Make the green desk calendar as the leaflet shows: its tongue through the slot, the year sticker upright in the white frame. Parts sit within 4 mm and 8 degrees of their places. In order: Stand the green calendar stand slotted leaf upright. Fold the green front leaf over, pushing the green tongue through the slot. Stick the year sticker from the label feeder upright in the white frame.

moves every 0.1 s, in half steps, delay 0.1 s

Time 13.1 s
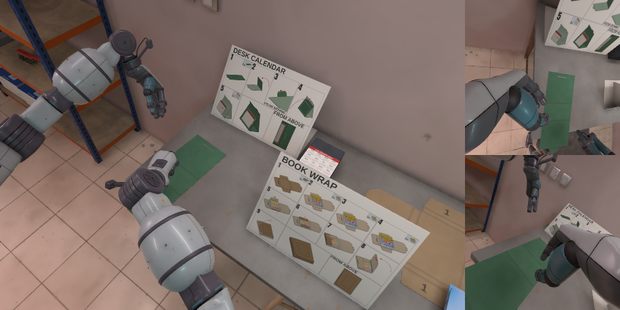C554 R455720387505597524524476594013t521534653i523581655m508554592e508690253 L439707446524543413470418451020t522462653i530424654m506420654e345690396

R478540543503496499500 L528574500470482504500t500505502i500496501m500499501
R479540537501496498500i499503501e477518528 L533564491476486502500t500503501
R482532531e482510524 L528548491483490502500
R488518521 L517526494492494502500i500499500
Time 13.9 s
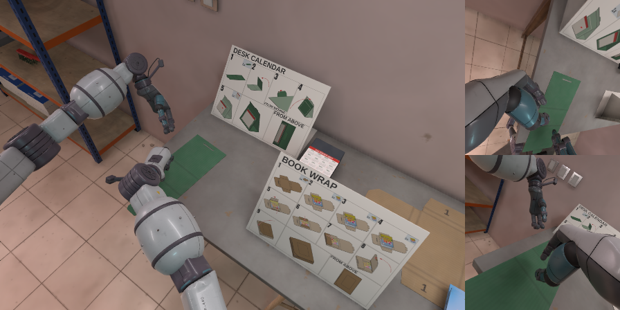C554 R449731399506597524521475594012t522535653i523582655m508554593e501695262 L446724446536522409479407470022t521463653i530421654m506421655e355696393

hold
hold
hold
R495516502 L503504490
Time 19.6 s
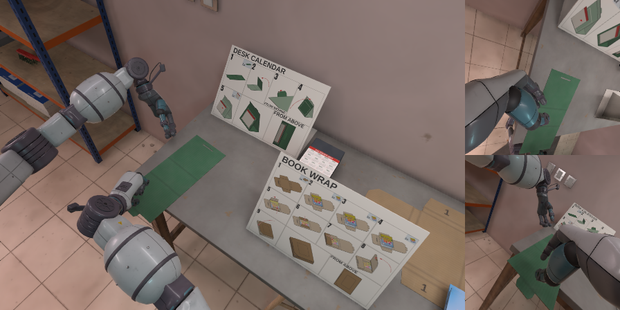C554 R431734377508596527530472591013t521535653i523582655m508554593e501704258 L448726442536522409479407469022t521463653i530421654m506421655e351700393

hold
hold
R513496517498498499500
R529492535498496499500
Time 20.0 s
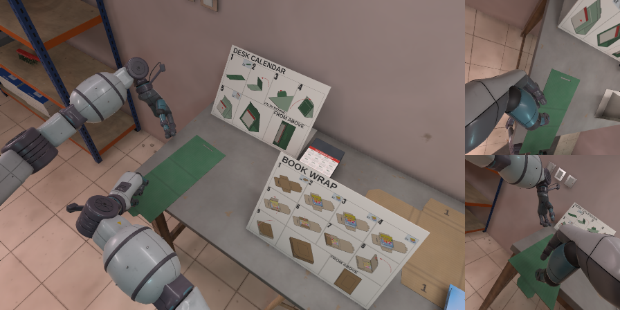C554 R431734377508596526530472591013t521535653i523582655m508554593e501704258 L448726442536522409479407469022t521463653i530421654m506421655e351700393

R538490547499494502500e504480505
R536492546499494502500e504480505 L497502501
R536490546499494502500e503480506 L497500501
R536488546500494500500e501484507
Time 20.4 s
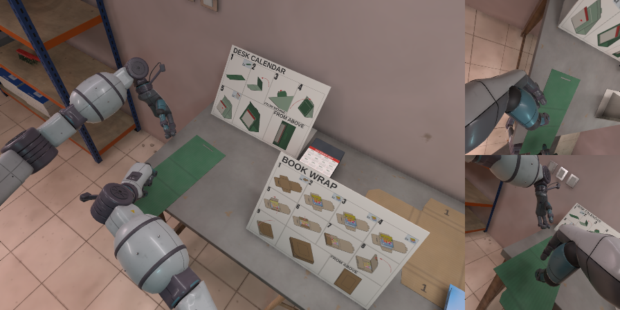C554 R437733386507597525526474593013t521535653i523582655m508554593e501701259 L448726442536522409479407469022t521463653i530421654m506421655e351700393

R536488546500494500500e501484507
R534494545500494500500e498486508
R531508538502494501500e497496505
R524522530502496501500
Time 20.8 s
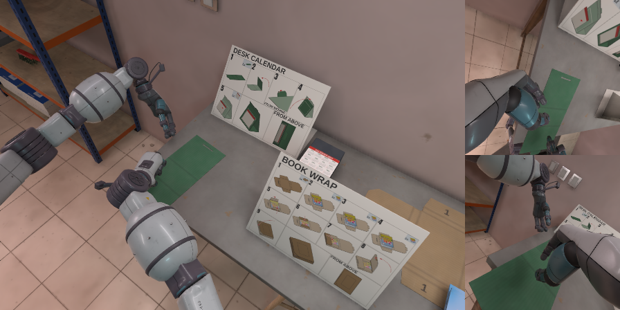C554 R444731395506597525522475594013t521535653i523582655m508554593e501697261 L448726442536522409479407469022t521463653i530421654m506421655e351700393

R513542517
R503550506
R500542500
R499524497
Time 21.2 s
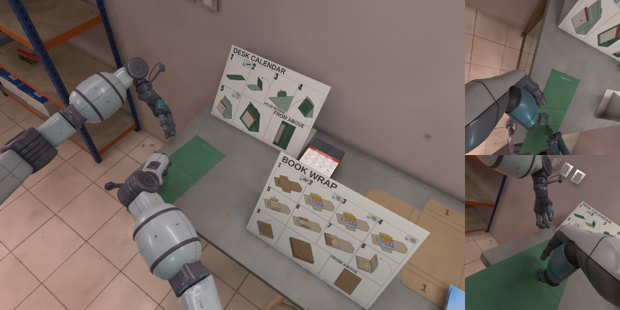C554 R447739398505597525521475594013t521535653i523582655m508554593e500700261 L448726442536522409479407469022t521463653i530421654m506421655e351700393

R493508489
R483504477e507500492
R483502474
R483500477t501497501
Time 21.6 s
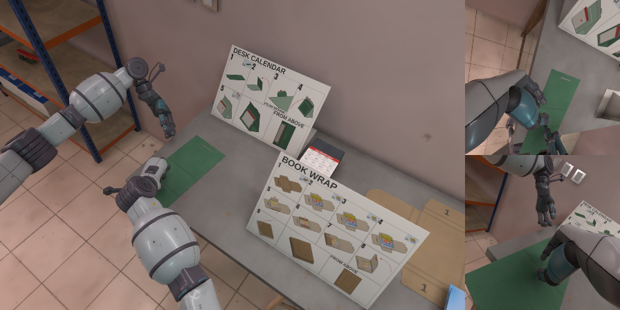C554 R445740395506597525521474594010t521537653i523582655m508554593e500703260 L448726442536522409479407469022t521463653i530421654m506421655e351700393

R490490485
R493480492t501496501
R487468483500502500500t500498500
R471464465500506500500t500500499
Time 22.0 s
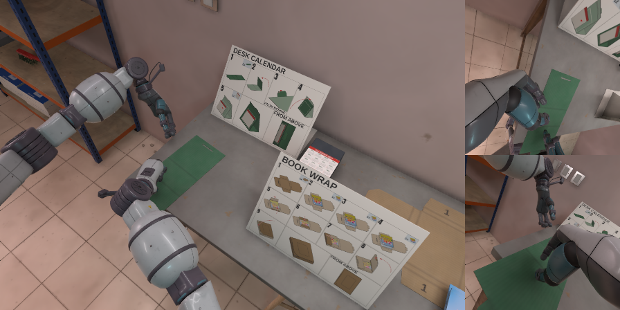C554 R443738392506597525521474594013t522534654i523582655m508554593e501702259 L448726442536522409479407469022t521463653i530421654m506421655e351700393

R456474448501508498500t500501500e502498497
R449490439501510498500t500501500e499506497
R454502444500510500500e497512498
R465504457500508500500e495514502
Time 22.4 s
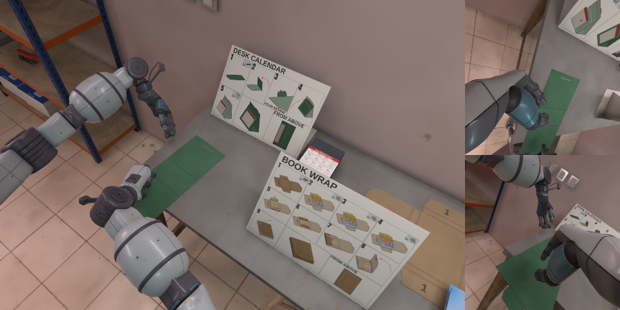C554 R435734382507596526527473592013t522534653i523582655m508554593e502702258 L448726442536522409479407469022t521463653i530421654m506421655e351700393

R478502474500506500500e496506502
R487502486e496502502
R494500494
R498502496498500499500
